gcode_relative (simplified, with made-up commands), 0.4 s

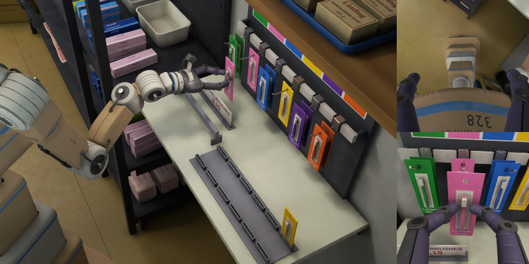R 551 -512 222, 79 -58 -20, -60 -80 0, 15, tips 0 -15 147, 0 17 147. L 283 -26 437, 0 0 -100, 0 -100 0, 126, tips 0 75 146, 0 -74 147. Base. Camera -442 -917 1124, 61 30 -73, 45 -89 1

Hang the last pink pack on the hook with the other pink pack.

T1 G91 G1 X12.6 Y-7.0 Z5.8 A-0.9 B0.4 C0.0 S0.0
